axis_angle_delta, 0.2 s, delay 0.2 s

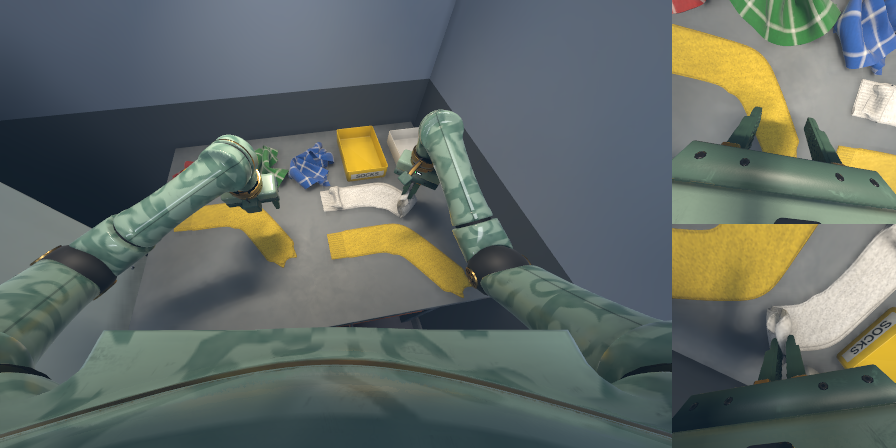R 519 -206 874, 2 3 -100, 49 87 3, 8. L 452 188 906, 25 5 -97, 18 -98 0, 60. Base. Head 0 60. Camera 123 0 1384, 50 0 -87, 0 -100 0

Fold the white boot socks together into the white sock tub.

right position: 1.5 2.9 -0.7; rotation: -0.71 0.36 0.60 9.6
left position: 0.0 0.0 0.0
base: 0.0 0.0 0.0
